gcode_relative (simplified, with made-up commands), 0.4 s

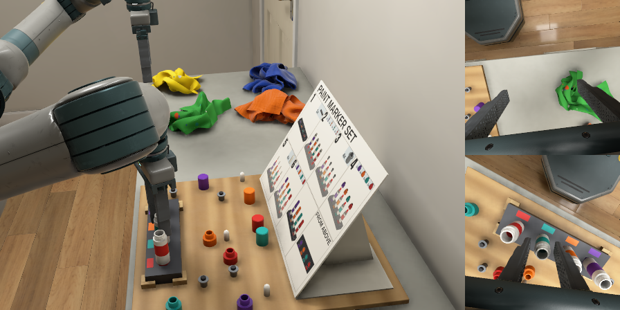R 457 -101 87, 0 -1 -100, -29 96 -1, 44. L 456 396 243, 0 0 -100, 0 100 0, 128. Camera 496 -974 746, 12 86 -50, 99 -16 -4

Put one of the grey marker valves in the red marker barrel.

T1 G91 G1 X1.6 Y-1.2 Z32.0 A0.3 B-0.3 C-3.2 S43.6
